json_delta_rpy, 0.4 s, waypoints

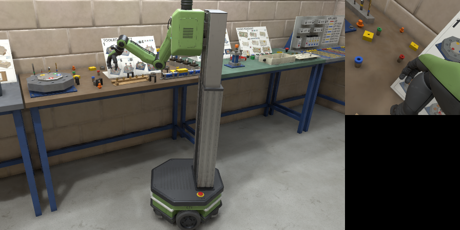R 528 -342 949, 3 6 -100, 65 -76 -3, 58, tips 15 10 124, 24 83 125, 6 83 125, -10 41 66. Base. Camera 198 1634 1472, -5 -91 -41, -100 4 3

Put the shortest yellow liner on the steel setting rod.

{"arm": {"position": {"x": -0.6, "y": 0.4, "z": 0.5}, "thumb": {"thumb_x": 0.2, "thumb_y": -0.6, "thumb_z": 0.1}, "index": {"index_x": 0.0, "index_y": 0.2, "index_z": 0.0}, "middle": {"middle_x": 0.0, "middle_y": 0.2, "middle_z": 0.0}, "ring": {"ring_x": 0.0, "ring_y": 0.2, "ring_z": -0.1}}, "base": {"forward": 81.5, "left": 3.7, "turn_left": 5.4}}
